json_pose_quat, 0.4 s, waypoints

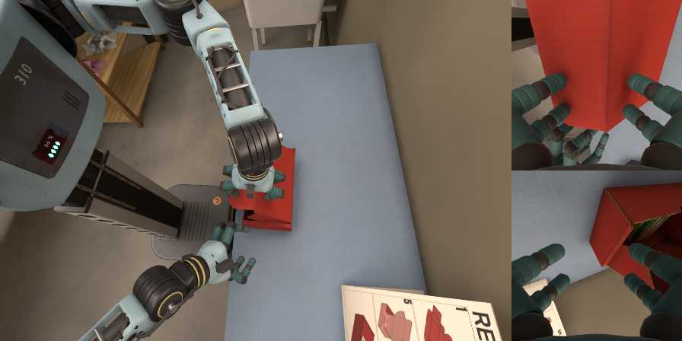R 447 -167 96, 51 47 -72, -20 88 43, 60, tips 19 -38 120, 19 38 120, -19 38 120, -19 -38 120. L 463 -45 158, -14 1 -99, 99 -5 -14, 57, tips 19 37 119, 19 -36 119, -19 -37 119, -19 36 119. Base. Camera 547 -218 682, -14 38 -91, 99 8 -12
{"right": {"position": [0.447, -0.167, 0.096], "rotation": [0.285, -0.036, 0.927, 0.241], "gripper": 0.060, "thumb": [0.019, -0.038, 0.120], "index": [0.019, 0.038, 0.120], "middle": [-0.019, 0.038, 0.120], "ring": [-0.019, -0.038, 0.120]}, "left": {"position": [0.463, -0.045, 0.158], "rotation": [0.051, -0.722, -0.689, 0.047], "gripper": 0.057, "thumb": [0.019, 0.037, 0.119], "index": [0.019, -0.036, 0.119], "middle": [-0.019, -0.037, 0.119], "ring": [-0.019, 0.036, 0.119]}, "base": [0.000, 0.000, 0.000]}

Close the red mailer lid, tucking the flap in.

{"right": {"position": [0.487, -0.143, 0.073], "rotation": [0.017, 0.019, 0.954, 0.299]}, "left": {"position": [0.464, -0.045, 0.157], "rotation": [0.051, -0.722, -0.688, 0.047], "index": [0.019, -0.036, 0.118], "ring": [-0.019, 0.037, 0.119]}}
